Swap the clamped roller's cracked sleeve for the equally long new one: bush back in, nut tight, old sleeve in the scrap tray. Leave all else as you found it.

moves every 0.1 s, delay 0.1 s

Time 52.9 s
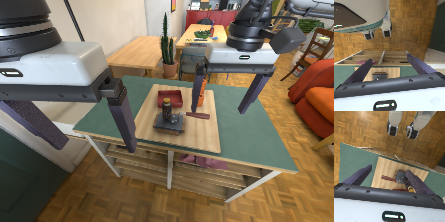C544 R538563315500600500400500504128e603506278 L467554280500600500400500504128e394501275

hold
B505500500
B517500502
B532500504
B545500505
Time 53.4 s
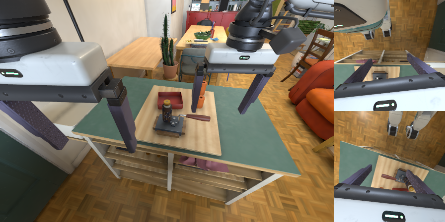C543 R538563315500600501400500504128e603507279 L467554280500600500400500504128e394501276

B553500505
B553500505
B547500505
B536500504
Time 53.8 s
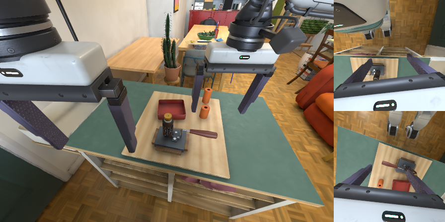C544 R538563315500600500400500504128e603506278 L467554280500600500400500504128e394500275

B520500502
hold
hold
hold
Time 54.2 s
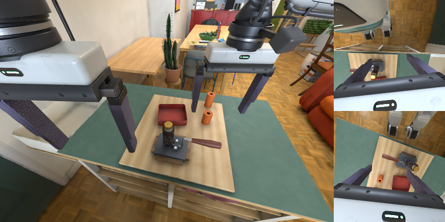C544 R538563315500600500400500504128e603506279 L467554280500600500400500504128e394501276

hold
hold
hold
hold
R507507504508495500483 L507505508500504500486
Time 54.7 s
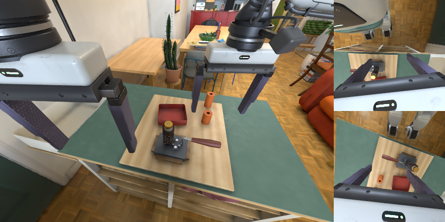C544 R538563315500600500400500504128e603506279 L467554280500600500400500504128e394501275

R513515509515490500465 L515510517500509500468
R517518510518488500500 L521513522500512500500
R516517510518488501460 L523514526500514500460
R514516510518488503468 L526517530500516500460e526507522
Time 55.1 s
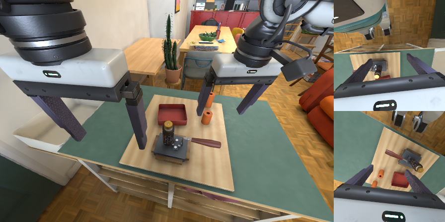C544 R543569318498598522401500490096e614512271 L474558287500600499402500518107e401503283

R514516510518489503500 L531520534501519500460e530509523
R514516509518489504500 L534522536501520500478e533512523
R513515508517488505500 L533521537501520500500e533514521
R511512507515490504500 L530519534501518499500e530514517
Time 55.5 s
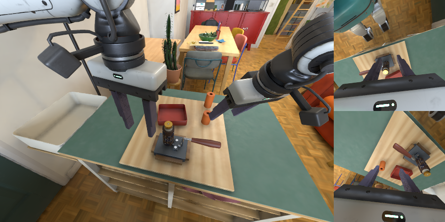C544 R549576322487588546404500472075e628523258 L487567302499600499411500545056e416508293

R509509505512492504500 L526517529501516499500e526512513
R506507504509494503500 L520513523501512499500
R505506503507496503500 L515509517501509499500
L510506512501506500500
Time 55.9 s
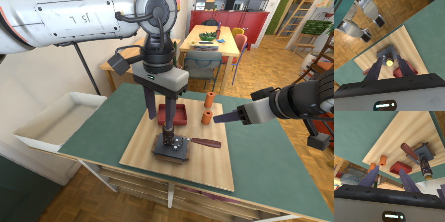C544 R553580325476578558408500462075e634530247 L498574314500600499423500563056e425513298

R501501500501499500500 L507505508501504500500
L504502505
L501500502500501499500
hold
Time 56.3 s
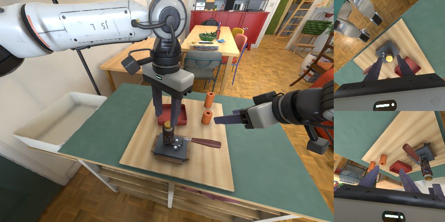C544 R553581325475576559408501460075e635530246 L500575317500600500426500567056e428514299

L500500500500500500500
hold
hold
hold
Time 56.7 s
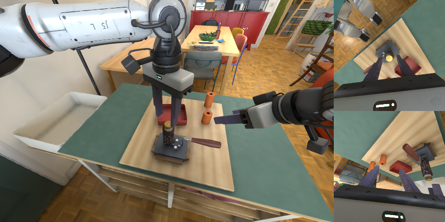C544 R553581325475576559408501460075e634530246 L500575317500600500426500568056e428514299

L502507501500508500494
L504513503500515500490
L504517503500518500500
L504517503500518500500
